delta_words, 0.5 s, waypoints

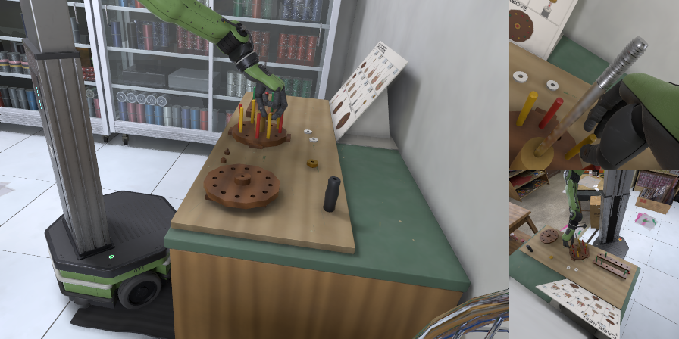R 65 321 928, 6 100 -2, 95 -6 -32, 16, tips 15 31 124, 24 63 126, 6 62 125, -10 40 65. Base. Camera 1169, 3 48 88, 100 -7 0

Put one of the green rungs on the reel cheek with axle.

R right 19 up 35 away 7 tipnear 2 ccw 2 tipright 2 close 1t500500500i500500500m500500500r500500500 B500500500
